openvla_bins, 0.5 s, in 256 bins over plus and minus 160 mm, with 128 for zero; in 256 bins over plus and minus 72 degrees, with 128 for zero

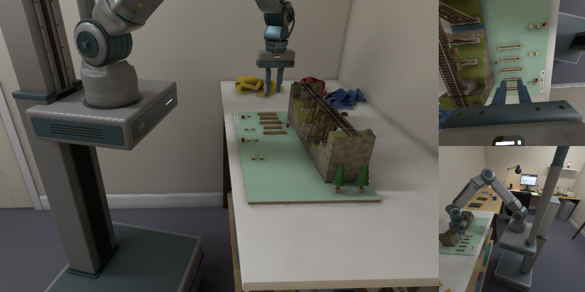R 175 -187 999, 1 88 47, -100 2 -3, 23. Base. Camera 440, 0 -88 -47

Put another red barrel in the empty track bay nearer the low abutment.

66 154 174 129 128 128 53 128 128 128
